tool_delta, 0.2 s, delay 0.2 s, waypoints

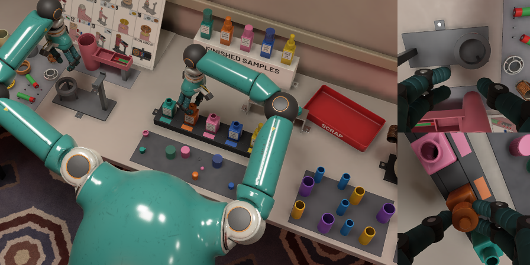R 4 1412 1032, -2 100 -3, -73 -4 -69, 19, tips 0 -19 145, 12 17 146, -12 18 146. L -411 1337 1146, 0 100 0, -86 0 50, 28, tips 0 23 146, 12 -22 147, -12 -22 146. Base. Camera 1520, 1 84 55, 100 -2 0

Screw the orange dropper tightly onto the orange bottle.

R504501502500498610485t500515495i500488496m500488496 L500500499500500500501t500500500i500500500m500500500 B500500500
